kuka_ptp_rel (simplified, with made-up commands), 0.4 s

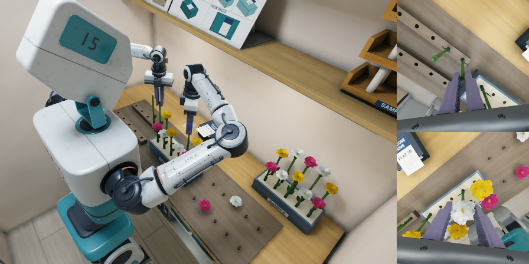R joints 116 22 -92 93 114 -96 120, 425 -58 275, 0 1 -100, -74 -67 -1, 45. L joints 121 41 -112 96 -67 87 -88, 471 215 220, 0 0 -100, 67 -74 0, 11. Torso joints 399. Base. Camera -104 -582 945, 55 49 -68, 72 -69 9

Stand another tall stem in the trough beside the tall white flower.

R: PTP_REL {A1 1.56, A2 -0.62, A3 1.42, A4 -2.07, A5 1.40, A6 -2.37, A7 -0.56}
R: GRIP(35.3)
L: PTP_REL {A1 0.11, A2 0.15, A3 0.01, A4 0.27, A5 -0.02, A6 -0.02, A7 0.12}
L: GRIP(7.1)
